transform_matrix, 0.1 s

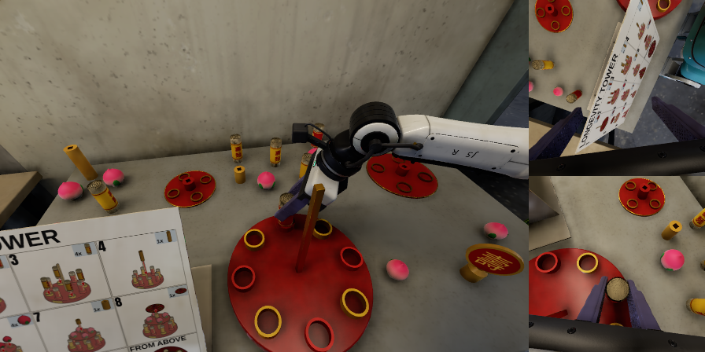R 449 -114 97, 23 39 -89, 86 -50 0, 35. L 300 309 333, 0 0 -100, -87 -50 0, 128. Base. Head -10 43. Camera 151 -15 491, 72 -13 -69, -18 -98 0
right matrix: 0.449 0.865 0.226 0.449 0.769 -0.503 0.394 -0.114 0.454 -0.003 -0.891 0.097; gripper: 0.035
left matrix: 0.498 -0.867 0.001 0.300 -0.867 -0.498 0.001 0.309 0.000 -0.001 -1.000 0.333; gripper: 0.128
base: 0.000 0.000 0.000
head: -0.176 0.756

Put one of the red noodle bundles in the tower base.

right gripper: 0.052
